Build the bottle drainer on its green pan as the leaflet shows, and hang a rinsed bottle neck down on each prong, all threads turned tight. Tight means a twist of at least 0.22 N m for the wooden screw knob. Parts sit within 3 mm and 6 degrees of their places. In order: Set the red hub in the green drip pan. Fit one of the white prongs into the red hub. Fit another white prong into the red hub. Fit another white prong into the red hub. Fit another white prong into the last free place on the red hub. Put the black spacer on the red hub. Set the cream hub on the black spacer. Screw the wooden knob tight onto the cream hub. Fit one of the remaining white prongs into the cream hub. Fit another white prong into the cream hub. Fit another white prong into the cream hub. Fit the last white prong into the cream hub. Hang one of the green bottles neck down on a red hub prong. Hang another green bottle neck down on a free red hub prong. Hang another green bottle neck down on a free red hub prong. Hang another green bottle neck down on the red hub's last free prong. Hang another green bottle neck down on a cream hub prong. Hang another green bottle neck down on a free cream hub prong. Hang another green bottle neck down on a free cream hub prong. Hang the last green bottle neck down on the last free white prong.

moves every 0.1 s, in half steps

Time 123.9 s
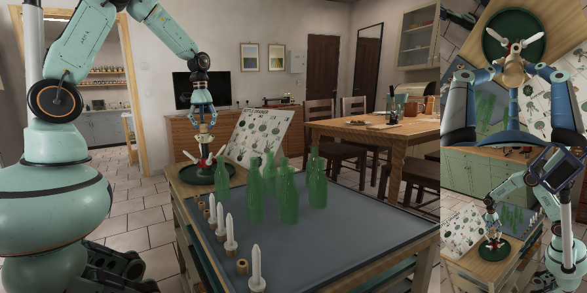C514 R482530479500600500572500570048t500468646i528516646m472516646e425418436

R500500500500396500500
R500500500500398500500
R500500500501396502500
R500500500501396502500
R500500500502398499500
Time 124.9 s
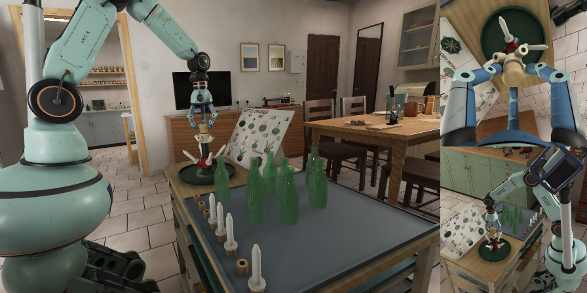C514 R482530479500600500408500538048t500468646i528516646m472516646e425418436

R500500500503396500500
R500500500503398500500
R500500500500404500500
R500500500500440500500
R500500500500482500500
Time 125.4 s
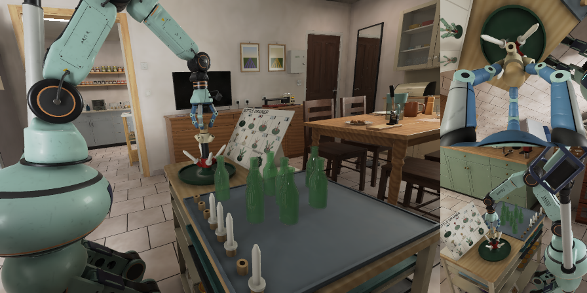C514 R482530479500600500410500456048t500468646i528516646m472516646e425419436

hold
R500500500500500500500
hold
Rt500504500i496498500m504498500
hold
Ri496498500m504498500
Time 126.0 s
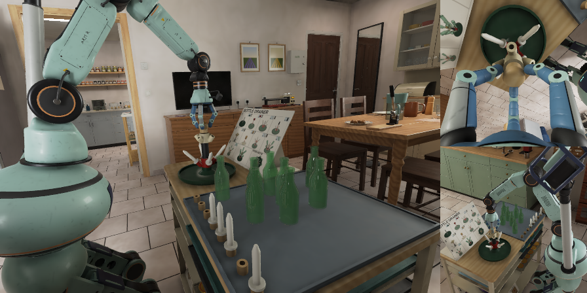C514 R482530479500600500411500455042t500471646i525515646m475515646e425418436

Rt500504500i496498500m504498500
Ri496498500m504498500
Rt500504500i499499500m504497500
Rt500499500i501500500m501499500
Rt500504499i494496498m506496498
Rt500508497i488493495m510494495
Rt500509497i487492495m511493495
R500500500500508500500
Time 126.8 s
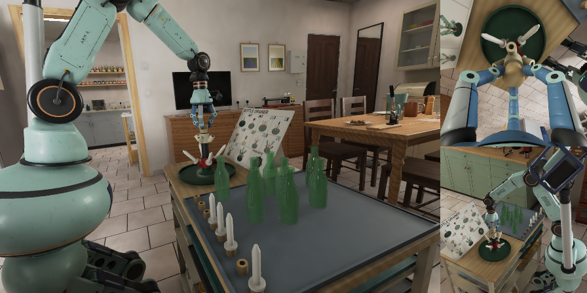C514 R481530479500600500411500455034t500475646i522513646m479512646e425418436

R500500500500544500500i489493495
R500500500500582500500i489494495
R500500500500598500500i488494495m511494495
R500500500499602498500t500510496i486493494m512493494
R500500500497604500500t500511495i485492493m514492493
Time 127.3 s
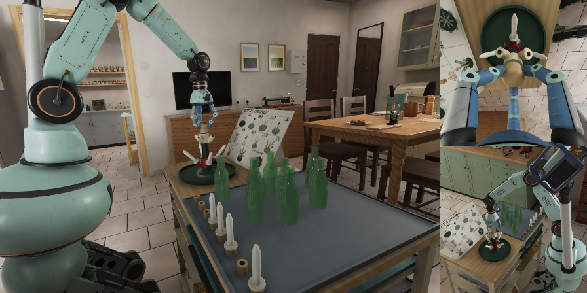C514 R482530479500600501403500525034t500475646i522513646m479512646e425418436

R500500500498602501500t500512496i484491493m515491493
R500500500500604500500
R500500500500604500500
R500500500500604500500
R500500500500602500500
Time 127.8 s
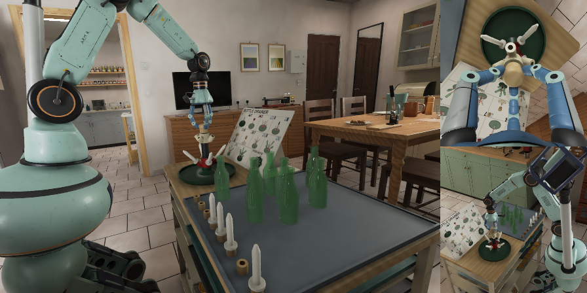C514 R482530479500600500468500595033t500475646i521512646m479512646e425418436

R497500500498604501500
R498500501498604501500
R500500500500604500500
R497500500500602500500
R498500501500604500500
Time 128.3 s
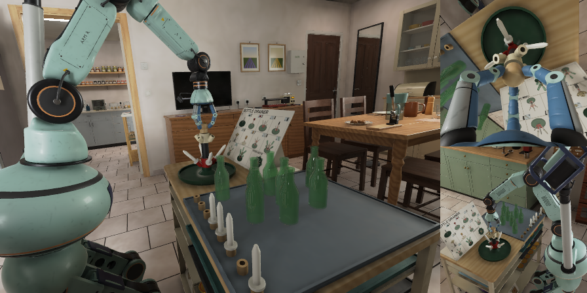C514 R482530479500600500561500579033t500475646i521513646m479512646e425418436

R498500501500604500500
R498500501500602500500
R498500501498602501500
R498500501498606501500
R498500501500604500500
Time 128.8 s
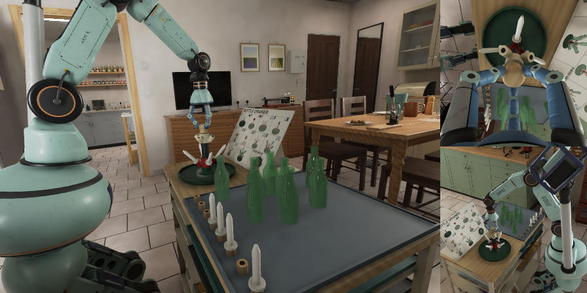C514 R482530479500600500600500491033t500475646i521513646m479512646e425419436

R498500501499602498500
R498500501499602498500
R500500503500604500500
R501500502500604500500
R500500500500602500500
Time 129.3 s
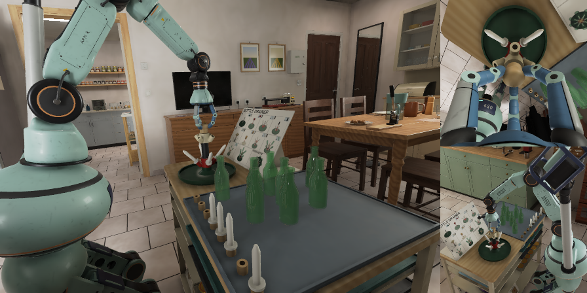C514 R482530479500600500549500413033t500476646i521513646m479512646e425418436

R498500501500604500500
R501500502498604501500
R501500502498604501500
R500500500499602498500
R500500500499596498500
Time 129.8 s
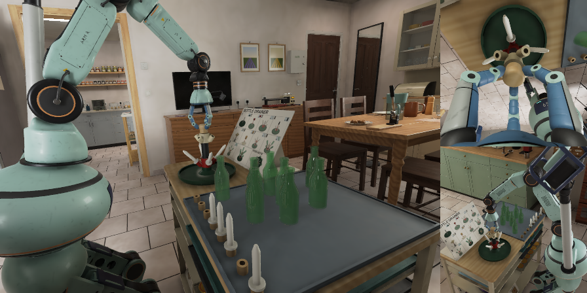C514 R482530479500600500453500411033t500476646i521513646m479512646e425418436

R500500500500560500500
hold
Rt500510496i488491494m512492494
Rt500508496i490493495m510494495
Rt500506498i493495497m507495497
Rt500502499i497498499m503498499
Rt500499500i501501500m499501500
Rt500497500i502502500m498502500
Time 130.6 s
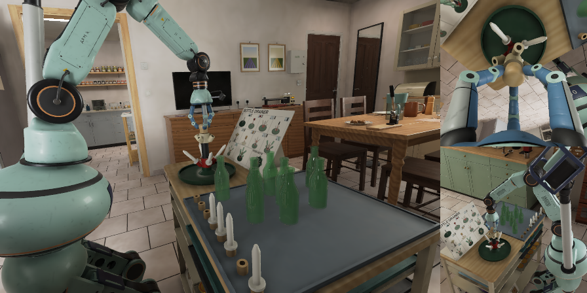C514 R482530479500600501432501427036t500474646i523514647m478513647e425418436

Rt500496500i504502500m496502500
Rt500494500i505503500m494503500
Rt500496500i504502500m496502500
hold
R500500500500494500500i501500500
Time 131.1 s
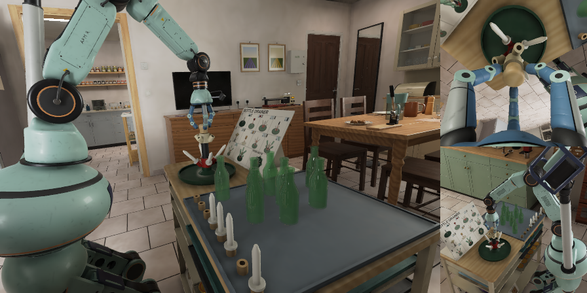C514 R482530479500600501433501426048t500468646i527517647m473516647e425418436

R500500500500458500500
R500500500500418500500
R500500500500400500500
R500500500501398502500
R500500500501398502500
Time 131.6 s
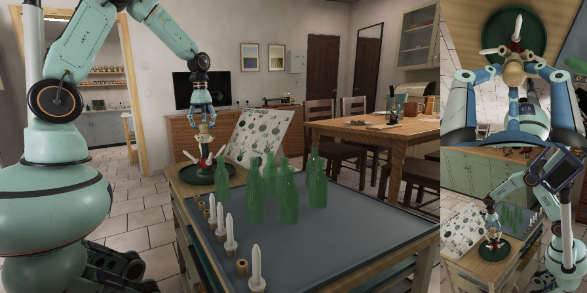C514 R481530479500600500507500400048t500468646i528516647m473516647e425418436

R500500500502396499500
R500500500502398499500
R500500500500398500500
R500500500500398500500
R501500502501398502500
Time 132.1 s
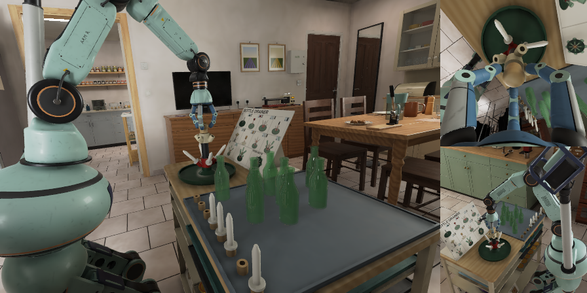C514 R482530479500600500587500451048t500468646i528516647m473516647e425418436

R500500500501396502500
R500500500500398500500
R500500500500398500500
R500500500501398502500
R500500500503398500500
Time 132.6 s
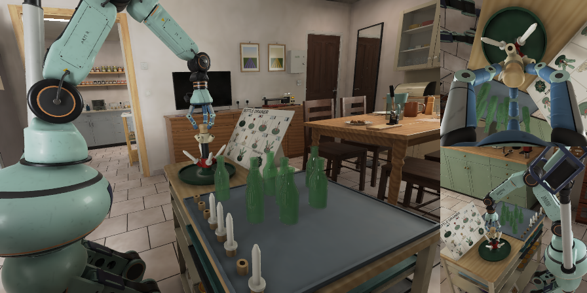C514 R482530479500600500589500546048t500468646i528516647m473516647e425419436

R500500500502396499500
R500500500500398500500
R500500500500396500500
R500500500500396500500
R500500500500396500500
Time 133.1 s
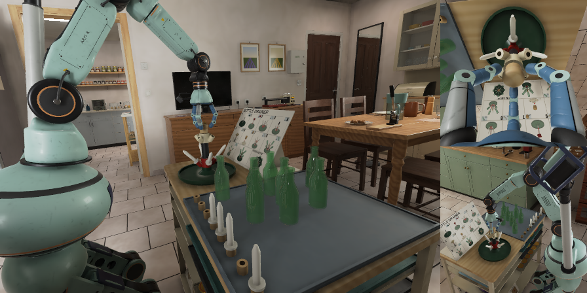C514 R481530479500600500511500599048t500468646i528516647m473516647e425418436

R500500500500398500500
R500500500501396502500
R500500500501398502500
R500500500502398499500
R500500500502396499500
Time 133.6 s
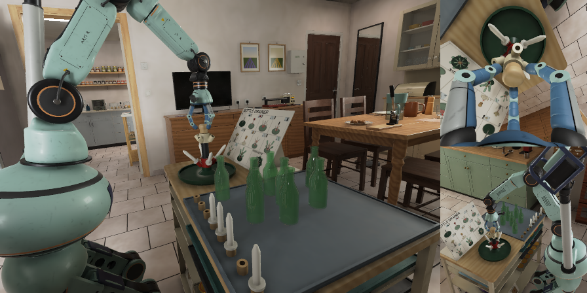C514 R481530479500600501423500564048t500468646i528516647m473516647e425418436

R500500500500396500500
R500500500500396500500
R500500500502398499500
R500500500503398500500
R500500500500404500500
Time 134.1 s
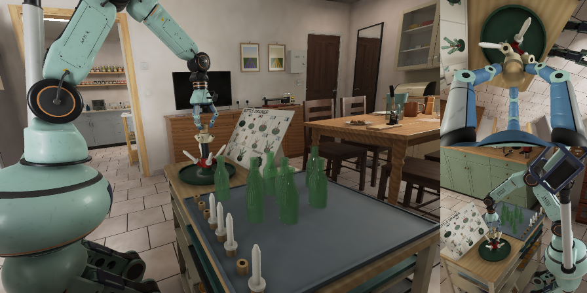C514 R481530479500600501404500471048t500468646i528516647m473516647e425418436

R500500500500440500500
hold
R500500500500498500500
hold
Rt500504500i496497500m504497500
hold
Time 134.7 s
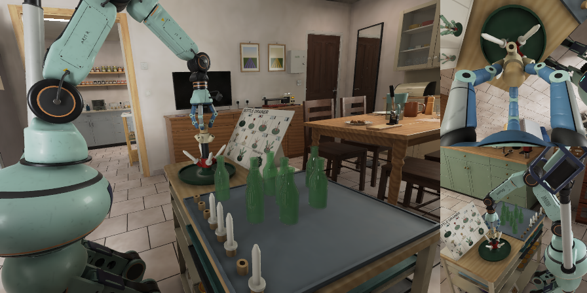C514 R481530479500600500411500455044t500470646i526515647m474515647e425418436

Rt500504500i496497500m504497500
Rt500504500i495498500m504498500
Rt500504500i495498500m504498500
Rt500504500i499500500m504498500
Rt500502499i496498498m503498498
Rt500507497i489494495m510495495
Rt500509496i487492494m512493494
hold
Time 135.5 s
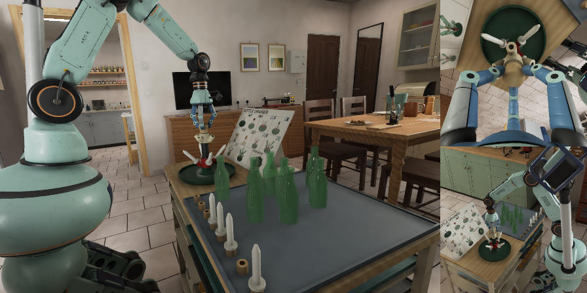C514 R481530479500600500411500455034t500475646i522513646m479512646e425419436

R500500500500506500500m511494496
R500500500500544500500
R500500500500584500500
R500500500500600500500i487493495m511493495
R500500500498602501500t500510496i485493493m512492494
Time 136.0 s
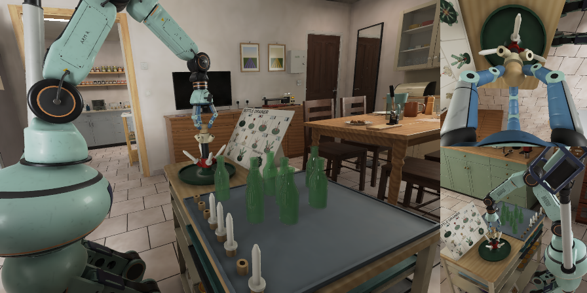C514 R482530479500600501401500516034t500475646i522512646m479512646e425418436

R500500500498602501500t500512495i483492492m514492493
R500500500497604500500i483491492m515492493
R499500498499604498500
R499500498500604500500
R499500498498604501500
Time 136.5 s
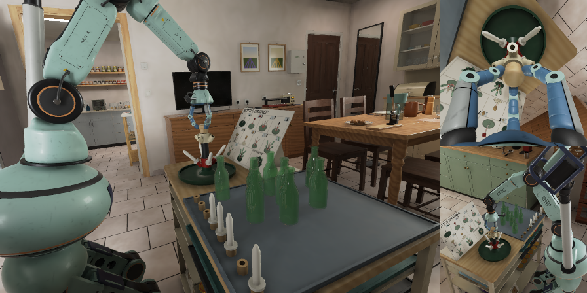C514 R482531479500600501459499591033t500475646i522512646m479512646e425418436

R500500500498602501500
R497500500500602500500
R497500500500604500500
R498500501498604501500
R498500501498604501500
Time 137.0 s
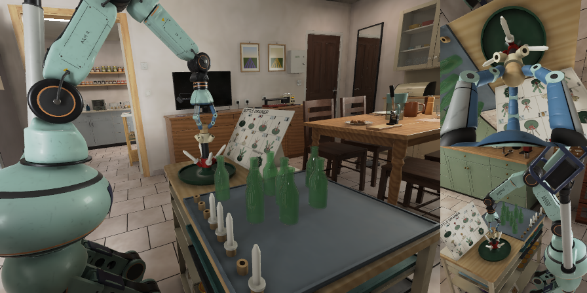C514 R482531479500600500554500584033t500475646i521512646m479511646e425419436

R498500501500606500500
R498500501500602500500
R498500501498604501500
R498500501498602501500
R498500501500602500500
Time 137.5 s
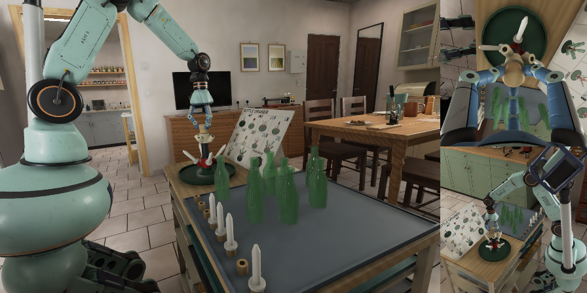C514 R482531479500600500600500502033t500475646i522512646m479512646e425419436

R498500501500602500500
R500500503500604500500
R500500503500604500500
R500500503500602500500
R500500503500602500500
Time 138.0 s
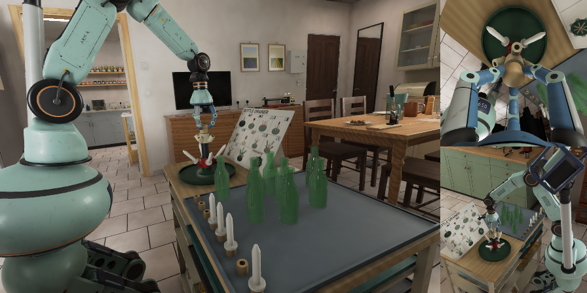C514 R482531479500600501557501418033t500475646i522512646m479512646e425419436

R500500503498602501500
R500500503498604501500
R501500502499604498500
R501500502499604498500
R501500502500602500500
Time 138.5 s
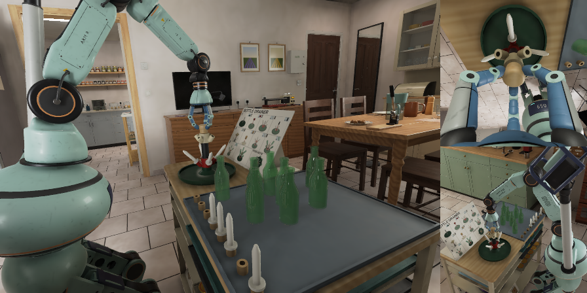C514 R481531479500600500462500407033t500475646i522512646m479512646e425419436

R501500502500596500500
R500500500500560500500
hold
Rt500510496i486493494m512492494
Rt500508498i488494496m510493496
Rt500506498i491496497m508495497
Rt500502499i497498499m503498499
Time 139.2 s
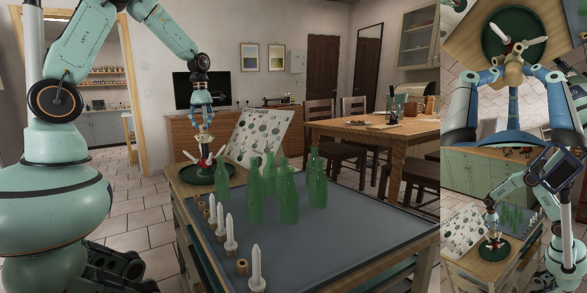C514 R481531479500600501432500427035t500474646i522513647m478512646e425418436

Rt500499500i501500500m500501500
Rt500497500i503501500m498502500
Rt500495500i504502500m496503500
hold
Rt500498500i503502500m496502500
Rt500499500
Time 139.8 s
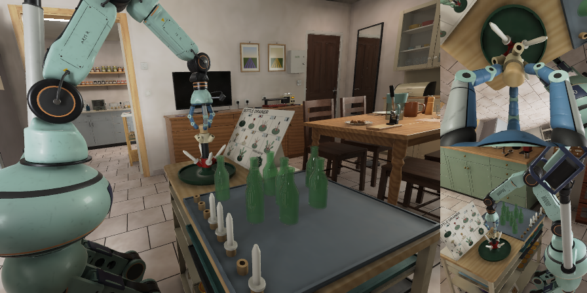C514 R481531479500600501432500427045t500469646i527515647m474515647e425419436

R500500500500494500500
R500500500500456500500t500499500
R500500500500418500500
R501500502500400500500
R501500502500398500500
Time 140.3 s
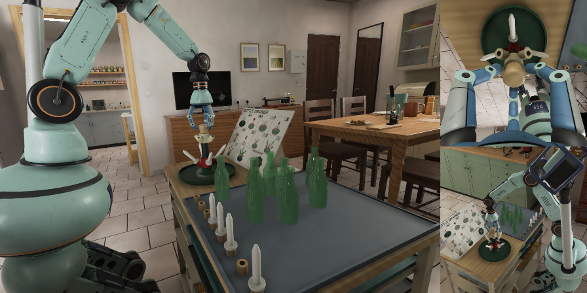C514 R482531479500600500487500401047t500468646i528516647m473516647e425419436

R500500500502396499500
R500500500503398500500
R500500500501396502500
R500500500500398500500
R500500500500398500500
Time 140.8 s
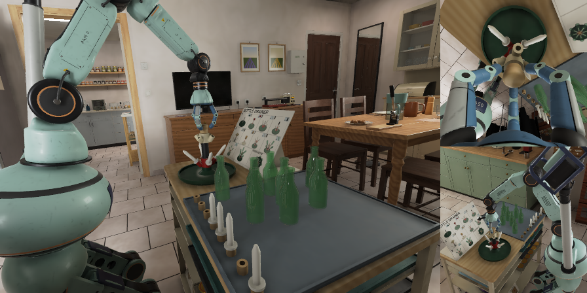C514 R482531479500600500576500435047t500468646i528516647m473516647e425419436

R500500500500396500500
R500500500503398500500
R500500500501398502500
R500500500500398500500
R500500500500398500500
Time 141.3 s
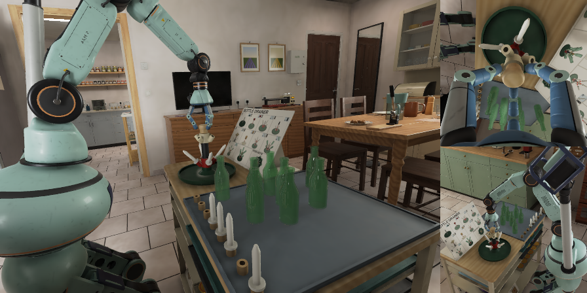C514 R482531479500600500596500527047t500468646i528516647m473516647e425419436

R500500500501396502500
R500500500501396502500
R500500500502398499500
R500500500502398499500
R500500500500398500500
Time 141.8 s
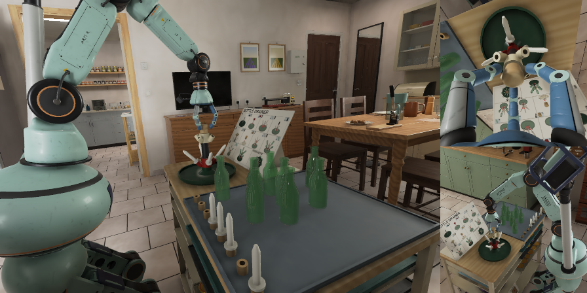C514 R482531479500600501530499595047t500468646i528516647m473516647e425419436

R500500500500396500500
R500500500500396500500
R500500500500398500500
R500500500501396502500
R500500500501398502500
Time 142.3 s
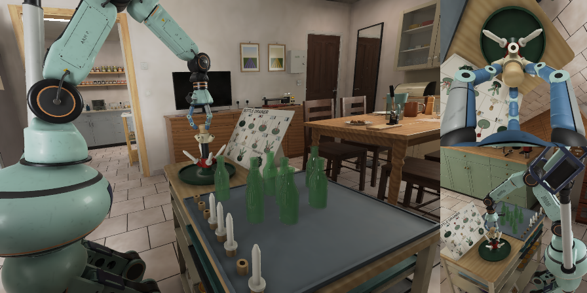C514 R482531479499600500437499578047t500468646i528516647m473516647e425419436

R500500500502396499500
R500500500502396499500
R500500500500396500500
R500500500500396500500
R500500500500396500500
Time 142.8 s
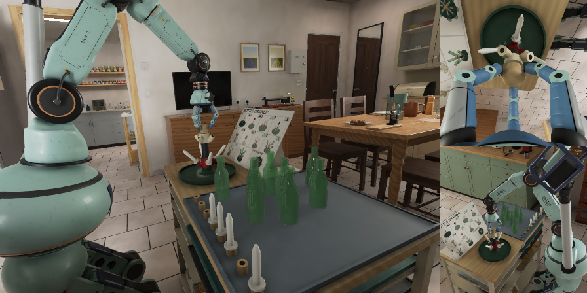C514 R482531479500600500401500490047t500468646i528516647m473516647e425419436

R500500500502406499500
R500500500503440500500
hold
hold
hold
Rt500504500i495498500m504498500
